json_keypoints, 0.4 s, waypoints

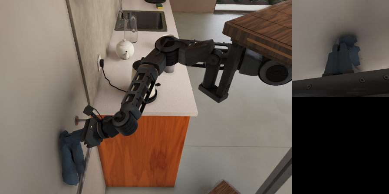R 611 704 1155, 55 73 -41, 80 -60 0, 3. Camera 66 785 1787, 59 -46 -66, -60 -80 2
{"arm": {"points": [544.8, 617.1, 1203.6, 601.7, 711.4, 1154.5, 620.2, 697.3, 1154.5]}}

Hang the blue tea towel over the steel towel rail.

{"arm": {"points": [487.2, 541.1, 1166.1, 535.4, 625.0, 1094.0, 555.6, 609.7, 1094.2]}}
